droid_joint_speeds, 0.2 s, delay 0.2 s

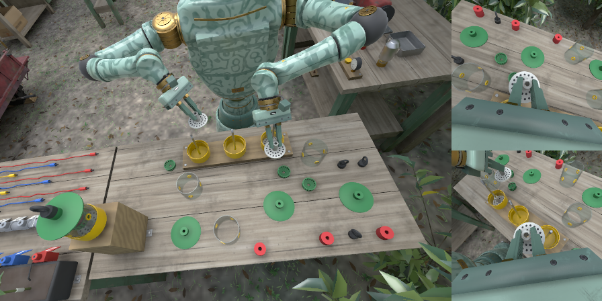R joints 87 70 -66 141 103 -75 -137, 419 -166 1037, 41 50 -77, 77 -64 0, 17. L joints 115 26 -110 115 84 -94 -48, 548 92 984, 64 7 -76, 11 -99 1, 17. Torso joints 278. Base. Camera 905 -30 1581, -51 -7 -86, 8 99 -12

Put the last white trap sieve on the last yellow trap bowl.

[-0.01, 0.00, 0.00, 0.01, -0.02, 0.01, 0.00, 0.88, 0.45, -0.54, 0.10, 0.22, 0.73, -0.26, 0.78, 0.88, 0.000, 0.000, 0.000, 0.00]
